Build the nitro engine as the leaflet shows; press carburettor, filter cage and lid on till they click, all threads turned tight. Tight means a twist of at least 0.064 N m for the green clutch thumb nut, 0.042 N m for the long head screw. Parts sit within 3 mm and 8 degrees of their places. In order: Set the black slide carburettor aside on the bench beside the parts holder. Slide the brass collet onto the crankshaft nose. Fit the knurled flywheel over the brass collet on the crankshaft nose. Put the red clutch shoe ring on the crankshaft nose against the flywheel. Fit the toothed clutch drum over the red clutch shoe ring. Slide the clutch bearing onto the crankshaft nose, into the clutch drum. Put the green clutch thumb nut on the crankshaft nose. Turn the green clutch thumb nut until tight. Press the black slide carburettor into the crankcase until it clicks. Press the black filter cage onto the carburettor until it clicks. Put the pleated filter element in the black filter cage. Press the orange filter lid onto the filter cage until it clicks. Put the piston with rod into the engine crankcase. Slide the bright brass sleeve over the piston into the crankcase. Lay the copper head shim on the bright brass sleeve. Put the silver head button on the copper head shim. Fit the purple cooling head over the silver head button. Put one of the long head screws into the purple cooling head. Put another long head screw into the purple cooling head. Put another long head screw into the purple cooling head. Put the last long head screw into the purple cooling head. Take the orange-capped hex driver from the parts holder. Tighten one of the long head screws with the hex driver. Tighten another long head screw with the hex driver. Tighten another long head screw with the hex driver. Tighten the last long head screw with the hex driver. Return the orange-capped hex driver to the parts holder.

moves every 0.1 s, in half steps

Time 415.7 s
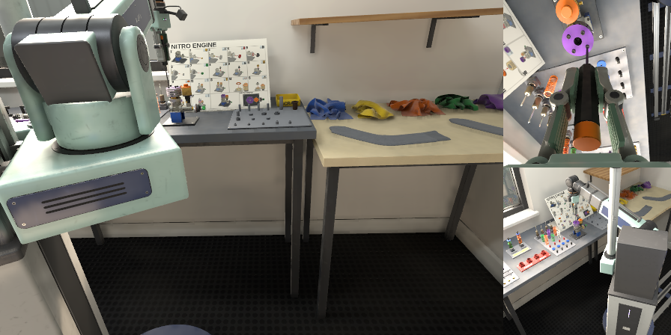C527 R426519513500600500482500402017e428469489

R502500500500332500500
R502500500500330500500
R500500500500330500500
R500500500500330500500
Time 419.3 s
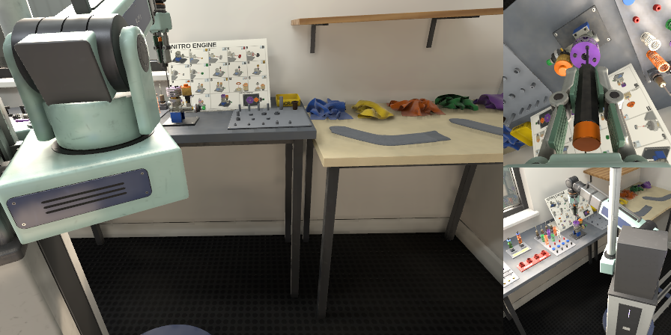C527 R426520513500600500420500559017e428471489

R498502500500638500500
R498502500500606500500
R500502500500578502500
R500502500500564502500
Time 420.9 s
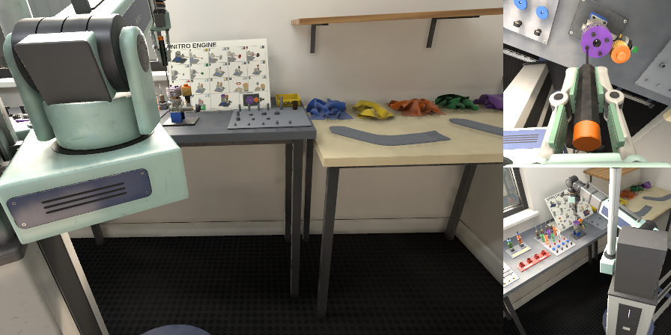C527 R426519513500600500591500542017e428470489

R500496500500360500500
R500498500500342500500
R500500500500336500500
R500500500500334500500
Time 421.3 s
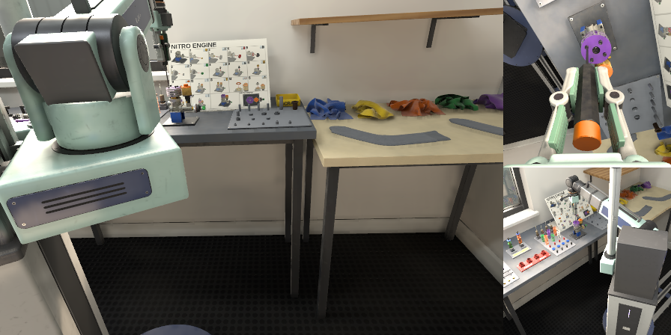C527 R426519513500600500526500597017e428469489

R500500500500332500500
R500500500498332500500
R500500500498332500500
R500500500500332500500
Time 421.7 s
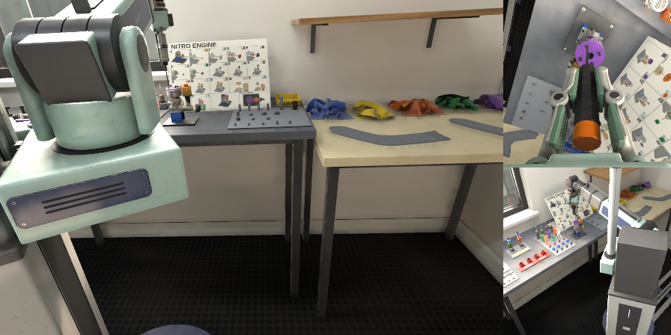C527 R426519513500600500442500581017e428469489

R500500500500332500500
R500500500500330500500
R500500500500330500500
R498500500500330500500
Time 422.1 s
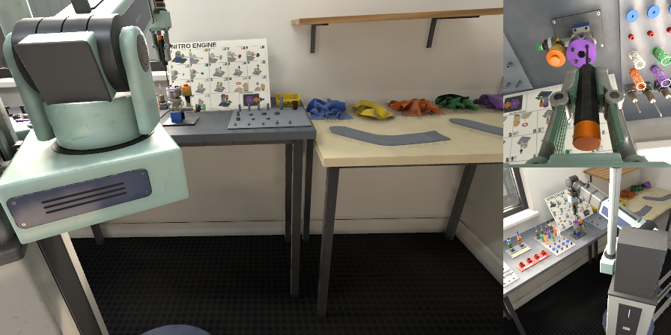C527 R426519513500600500400500505017e428470489

R498500500500332500500
R498500500500332500500
R500500500500332500500
R500500500500332500500
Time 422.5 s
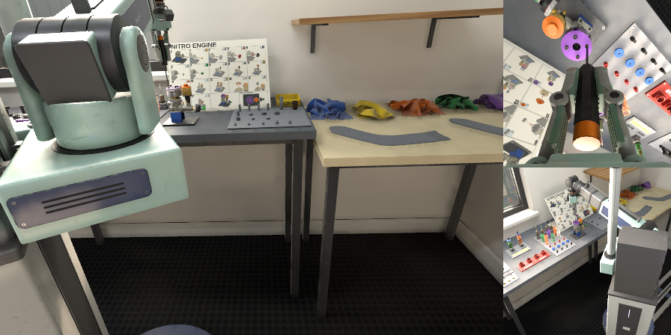C527 R426519513500600500433500426017e428470489

R500500500500332500500
R500500498500332500500
R500500498500330500500
R500498498500330500500
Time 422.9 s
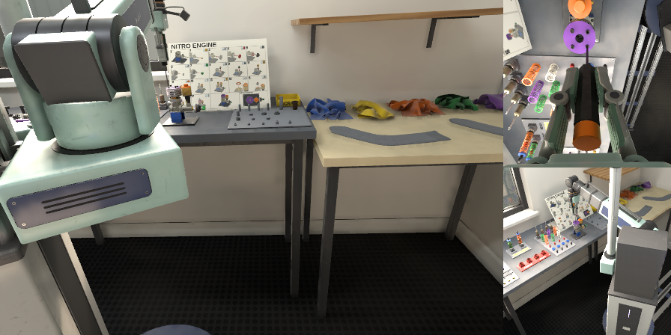C527 R426519513500600500515500401017e428470489

R500498500500330500500
R502500500500332500500
R502500500500332500500
R502500500500340500500
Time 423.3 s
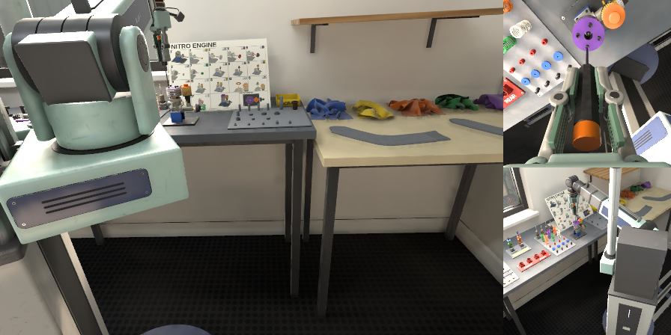C527 R426519513500600500586500450017e428470489

R500500500500380500500
hold
R500500500
hold
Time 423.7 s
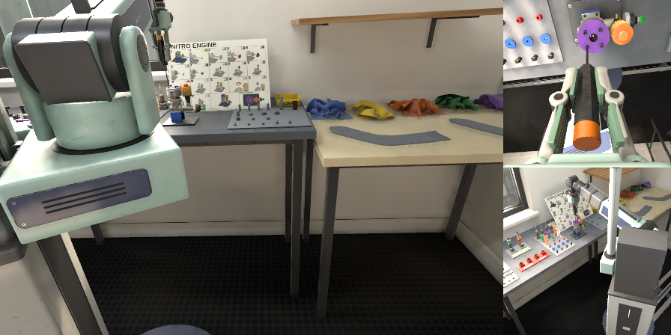C527 R426519513500600500599500488017e428470489

R500500500500496500500
hold
hold
hold
R500506500500506500500
